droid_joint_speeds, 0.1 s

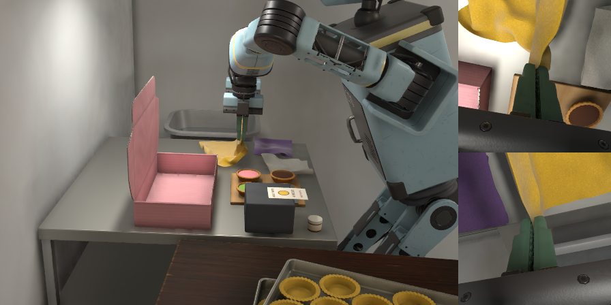R joints 120 47 -98 120 91 -84 -17, 427 -191 103, 2 1 -100, 100 -1 2, 2. L joints 139 13 -119 106 109 -61 -8, 429 25 104, 2 -2 -100, -100 2 -2, 2. Torso joints 432. Base. Camera 458 1451 580, 0 -94 -35, -100 -1 3

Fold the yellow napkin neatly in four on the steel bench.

[-0.09, -0.06, -0.05, -0.05, 0.07, -0.04, 0.00, 1.00, -0.15, 0.00, 0.02, -0.07, 0.10, -0.02, -0.09, 1.00, 0.000, 0.000, 0.000, 0.00]
